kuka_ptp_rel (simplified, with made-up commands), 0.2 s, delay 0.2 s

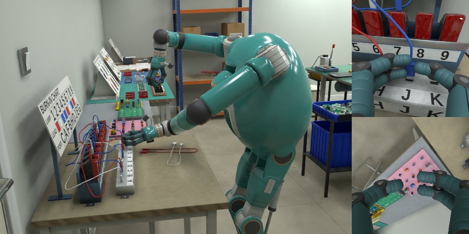R joints 88 63 -59 116 89 -101 21, 427 -193 238, 14 -11 -98, 64 77 1, 19, tips 0 -19 130, 12 18 131, -12 18 130. L joints 69 23 -92 84 -21 -88 -157, 601 49 65, 98 14 -12, 13 -99 -2, 7, tips 0 14 130, 12 -7 132, -12 -13 131. Torso joints 480. Base. Camera 535 1513 587, -11 -95 -29, -99 13 -4

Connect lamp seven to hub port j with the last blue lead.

R: GRIP(19.7)
L: PTP_REL {A1 -0.15, A2 -0.18, A3 -0.10, A4 -0.37, A5 -0.13, A6 0.13, A7 0.18}
L: GRIP(0.0)
L: SET_thumb({thumb_x 0.0, thumb_y 1.0, thumb_z 1.0})
L: SET_middle({middle_x 0.0, middle_y -1.0, middle_z 0.5})
